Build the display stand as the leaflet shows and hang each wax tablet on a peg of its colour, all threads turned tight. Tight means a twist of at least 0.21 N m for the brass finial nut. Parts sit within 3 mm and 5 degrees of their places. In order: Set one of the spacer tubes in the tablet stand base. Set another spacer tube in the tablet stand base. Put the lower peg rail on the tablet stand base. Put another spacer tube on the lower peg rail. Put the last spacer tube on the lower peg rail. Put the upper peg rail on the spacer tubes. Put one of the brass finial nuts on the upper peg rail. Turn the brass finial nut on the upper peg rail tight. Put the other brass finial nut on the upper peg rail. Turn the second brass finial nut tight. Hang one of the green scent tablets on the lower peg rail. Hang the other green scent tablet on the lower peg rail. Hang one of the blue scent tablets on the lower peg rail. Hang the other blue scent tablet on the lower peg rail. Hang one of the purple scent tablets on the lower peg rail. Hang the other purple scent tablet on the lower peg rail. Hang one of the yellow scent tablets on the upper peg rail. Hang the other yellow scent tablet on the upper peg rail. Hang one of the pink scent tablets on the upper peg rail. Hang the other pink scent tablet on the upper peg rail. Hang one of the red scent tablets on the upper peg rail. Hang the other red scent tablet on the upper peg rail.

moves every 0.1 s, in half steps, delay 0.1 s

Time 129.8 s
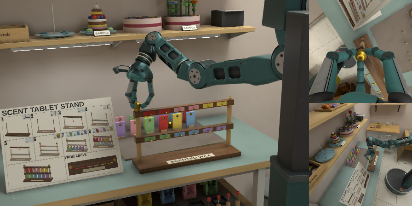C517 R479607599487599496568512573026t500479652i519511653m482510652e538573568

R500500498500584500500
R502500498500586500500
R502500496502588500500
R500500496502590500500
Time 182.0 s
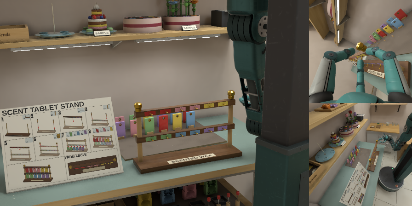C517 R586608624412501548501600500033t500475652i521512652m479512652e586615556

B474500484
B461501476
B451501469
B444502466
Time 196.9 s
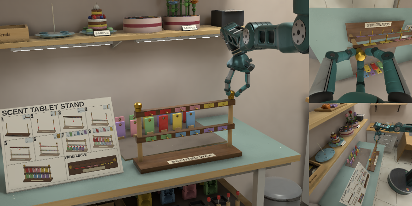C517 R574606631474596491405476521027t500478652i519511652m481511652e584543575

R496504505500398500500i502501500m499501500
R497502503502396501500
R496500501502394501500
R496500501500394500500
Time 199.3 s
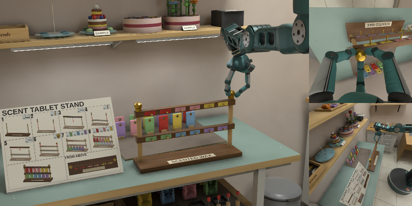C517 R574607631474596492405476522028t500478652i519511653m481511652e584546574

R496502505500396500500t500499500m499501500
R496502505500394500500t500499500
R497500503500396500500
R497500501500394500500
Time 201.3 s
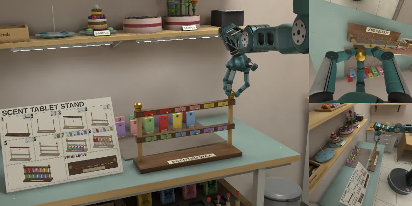C517 R574607631475596489404476512026t500478652i519511653m482510652e584546574

R498498499500506500500t500501499i498499499m502499499
R498498499500478500500t500499500i501500500m499500500
R497498501500440500500t500499500i501501500m499501500
R497500503500410500500t500498500i502501500m499501500
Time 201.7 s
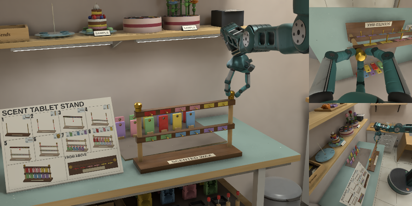C517 R574607631474596492405476521028t500477652i519511653m481511652e584546574

R497500503500396500500t500498500i502501500m498501500
R497502503500394500500
R497502503500394500500
R497500501500396500500
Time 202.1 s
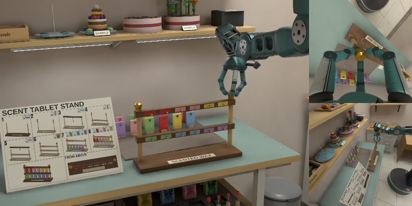C517 R574607631486596476416476452033t500475652i521512653m479512652e581553572

R498500499500396500500
R496500499500400500500t500503500i497498500m502499500
R498500499500426500500t500505500i495497500m504498500
R500500500500460500500
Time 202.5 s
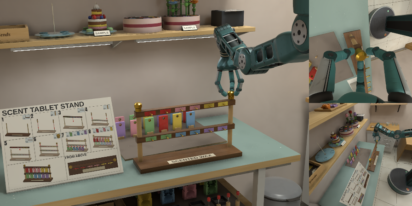C517 R574607631507596473473476407033t500475652i521512653m479512652e580564568

R502500501500494500500t500501500i498499499m502499500
R502500501500522500500t500503498i494497497m504498498
R502500501500560500500t500506497i491495495m508496496
R504500499500590500500
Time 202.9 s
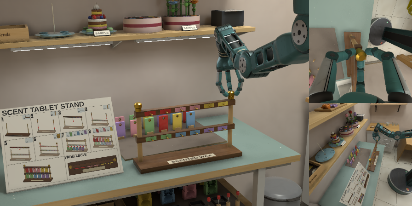C517 R574607631510596474483476404028t500478653i519511653m481511653e580566568

R504500499500604500500
R504500499500606500500t500505498
R503498497500606500500
R503498497501604498500
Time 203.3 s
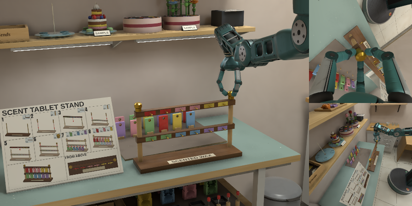C517 R574607631489596474423476441027t500478652i519511652m482511652e581556571

R501498496501606498500
R501498496500600500500
R501498496500572500500t500506498
R501498498500542500500t500505498
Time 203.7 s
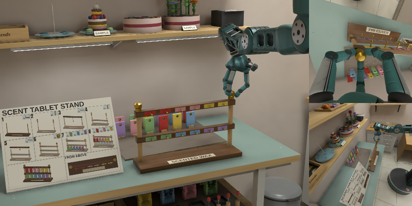C517 R574607631475596489404476512027t500478652i519511652m482511652e584546574

R501498498500520500500
hold
hold
hold
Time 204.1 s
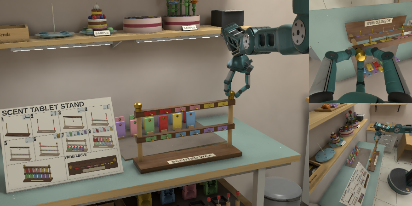C517 R574607631473596495408476531027t500478652i519511652m482511652e585548574

hold
hold
R499498497
hold
hold
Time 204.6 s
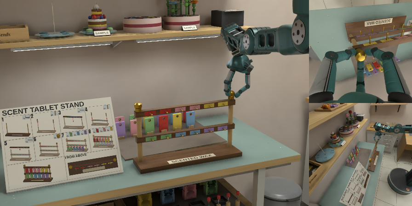C517 R574607631473596495408476531027t500478652i518511652m482511652e585548574

R501498498499488502500i494497498m505496498
R501496498499470502500t500501499i498499499m502499499
R500498500500438500500t500499500i501500500m499500500
R497498501500410500500t500498500i501501500m499500500
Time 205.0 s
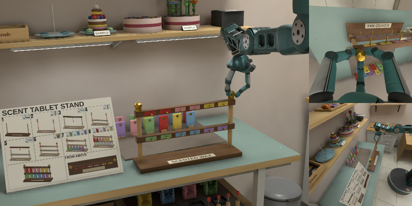C517 R574607631474596490404476516028t500478652i519511653m481511652e584548574

R497498503500398500500t500498500i502501500m499501500
R497500503501396498500
R495502502501394498500
R496500501500394500500
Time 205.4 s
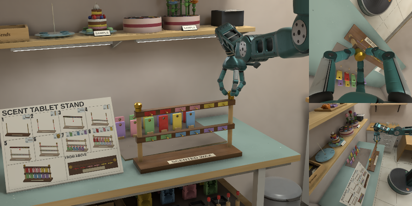C517 R574607631486596476415476453031t500475652i520512652m479512652e581554572

R496500499500394500500
R498500499500400500500t500502501i498499500m502499500
R498500499500428500500t500499501i496497500m504498500
R500500500500460500500
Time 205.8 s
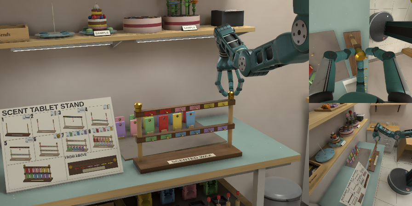C517 R574607631509596474480476405031t500476652i520512653m480512652e580565568

R500502500500492500500t500502499i498499499m502499499
R502500501499522502500t500506498i494497497m505497497
R504500501499560502500t500507498
R506500502500592500500t500506498i493496497m506496497
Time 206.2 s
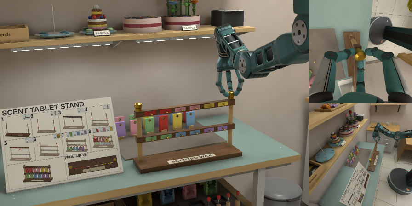C517 R574607631508596473477476406028t500476652i518511652m482510652e580566567

R504500499500604500500i493496497
R505498498500606500500t500506498m507496497
R505498498501606498500t500505498
R505500498499606497500
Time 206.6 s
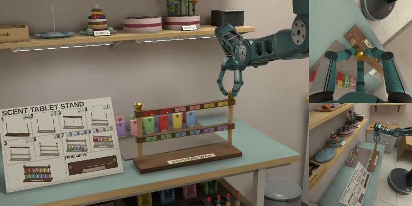C517 R574607631487596476418476448027t500477652i518510652m482510652e581557571

R504500495500606500500i494497497
R504498495500600500500
R504498495500574500500t500506497i493496496m508496496
R504500495500540500500t500505498i494497497m506497497
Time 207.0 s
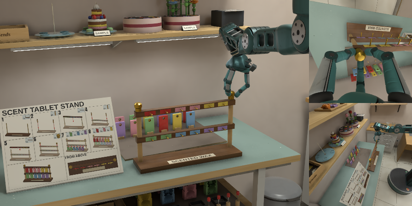C517 R574607631474596491405476519027t500477652i518510652m482510652e584547574

R501498496500506500500t500501500i498499499m502499499
R501498498498478499500t500499500i501500500m499500500
R500498500499440502500t500498500
R499500504499408502500t500498500i501501500m499500500
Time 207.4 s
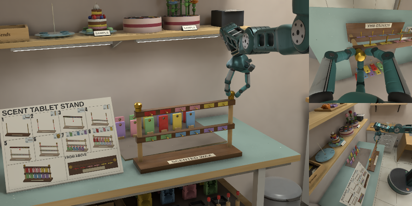C517 R574607631474596492405477522028t500477652i519511652m481511652e584547574

R497502503500394500500
R494500504500392500500
R493500502502392501500
R495500502502394501500
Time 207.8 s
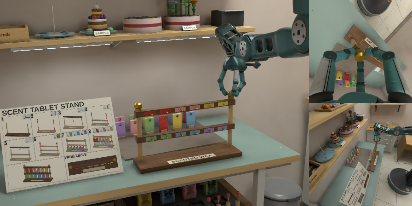C517 R574607631488596474420475445031t500475652i520511652m479512652e581553572

R497500501502394501500i501501500m500500499
R496500501502400501500t500499500i498499500m502499500
R498500499501428498500i496498500m504498500
R500500500501458498500
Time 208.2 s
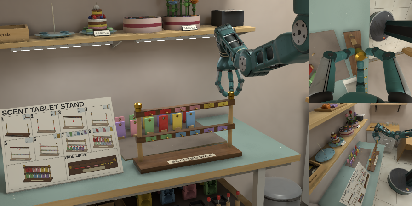C517 R574607631509596474479476405031t500474652i520511652m480511652e580565568

R500500500500492500500i501501500m503498500
R502500501499524502500t500503499i496498498m503498498
R504500501499562502500t500506498i492495496m507496496
R506500502500590500500t500507498i490494496m508495496
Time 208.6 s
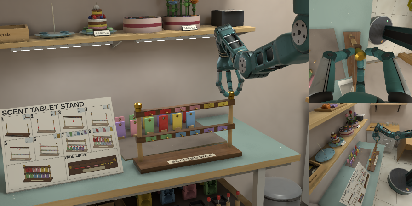C517 R574607631508596473477476406029t500475652i519511652m482510652e580566567

R504500499500602500500t500504499i493496497m506496497
R504500499500606500500t500504499i493496497m507496497
R504500499500606500500i494497497m506496497
R505500498499606497500
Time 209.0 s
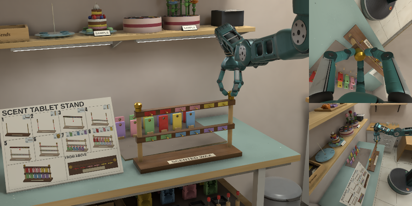C517 R574607631487596476418475449027t500476652i518510652m482510652e581557571

R506500496498606499500
R504500495500600500500i493496496m508495496
R504500495500574500500t500505498i492496496m509495496
R503500497498540499500t500504498i493496497m507496496
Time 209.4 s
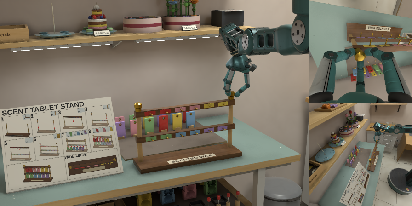C517 R574607631474596491405476519027t500477652i518510652m482510652e584548574

R503498497498506499500t500501499i498499499m502499499
R503498499500476500500t500499500i501500500m499500500
R502500501499440502500t500498500i501501500m499501500
R499500502499410502500
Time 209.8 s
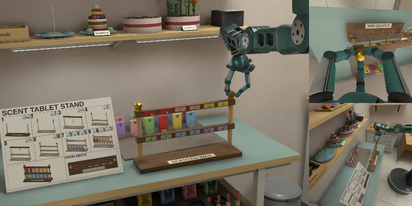C517 R574607631475596490404476516029t500476651i519511652m481511652e584547574

R497500503500396500500
R495500502502392501500t500501501
R493500502502392501500
R493502502500394500500t500502500m502499499
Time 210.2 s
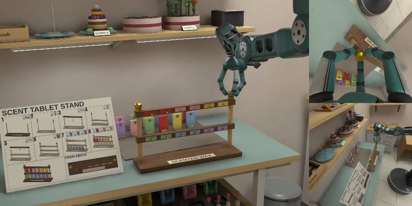C517 R574607631488596475420476445031t500475652i519511652m479512652e581554572

R496500501500394500500m501499500
R496500499502400501500t500499500i499499500
R496500499502426501500i501500501m503498501
R498500499500460500500
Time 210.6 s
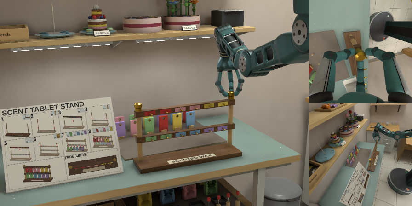C517 R574607631509596474480476405030t500475652i519511652m481511652e580565568

R499500502500494500500i499499500m501500500
R504500501500524500500t500504499i494497498m504498498
R506500500500560500500t500505499i493496497m504497497
R506500500500590500500t500503499i495497498m503498498
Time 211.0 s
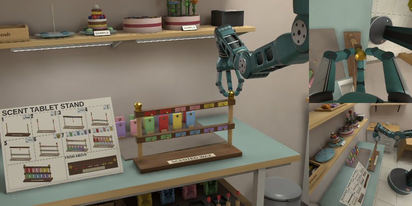C517 R574607631508596474477476406028t500476652i519511653m482510652e580566567

R504500499500604500500t500503499i495497498m505497498
R504500499500606500500t500504498i495497497m506496497
R504500499500606500500i494497497
R505498498500606500500
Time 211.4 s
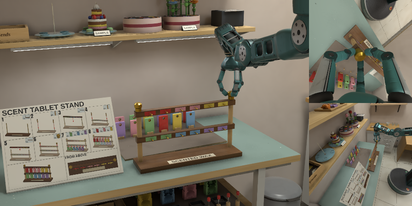C517 R574607631489596475423476441027t500476652i518510652m482510652e581557571

R503498497500604500500
R504498495498600499500t500505498i493497497m508495496
R504498495498574499500i493496497
R503498497500542500500t500506498i492496496m509494495
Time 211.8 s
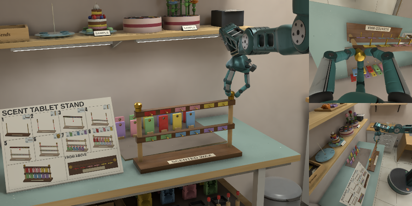C517 R574607631474596491405476519027t500477651i518510652m482511652e584548574

R503498497500518500500t500506498i491496496m510494495
Ri491496496m510494495
Ri491496496
Ri491496496
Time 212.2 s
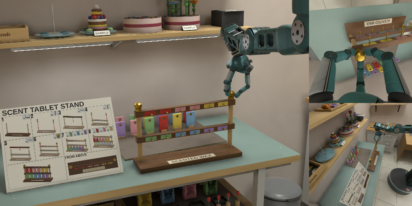C517 R574607631473596494408476531026t500477651i517510652m482510652e585548574

Rt500504498i493497497m508495496
R503498499500488500500t500501500i498499499m503498499
R503498499500470500500t500499500i501500500m499500500
R502498501500438500500t500499500
R499500502499408502500
